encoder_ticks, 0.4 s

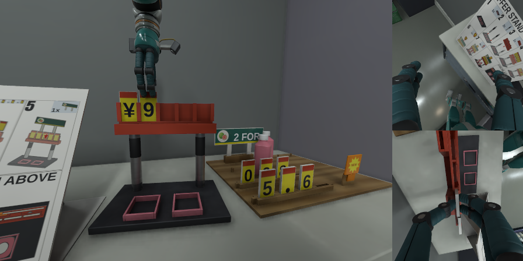R joints 139 -5 120 78 66 100 -1, 510 -234 291, -4 4 -100, -76 64 6, 0, tips 0 -9 145, 12 8 146, -12 8 146. L joints 108 102 -51 122 -75 95 -19, 390 323 376, 50 1 -86, 30 -94 17, 126, tips 0 75 145, 12 -74 147, -12 -74 147. Torso joints 471. Base. Head -46 6. Camera 172 -66 226, 69 -71 -11, -72 -70 0
3630,1986,3418,2938,2799,3189,2038,0,0,-9,145,12,8,146,-12,8,146,3274,3211,1463,3440,1199,3131,1828,126,0,75,145,12,-74,147,-12,-74,147,471,0,0,2048,1528,2117

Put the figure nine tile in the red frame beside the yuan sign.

3625,1983,3419,2943,2802,3184,2038,0,0,2,139,12,-1,142,-12,-2,142,3275,3210,1463,3440,1198,3132,1828,126,0,75,145,12,-74,147,-12,-74,147,471,0,0,2048,1529,2117
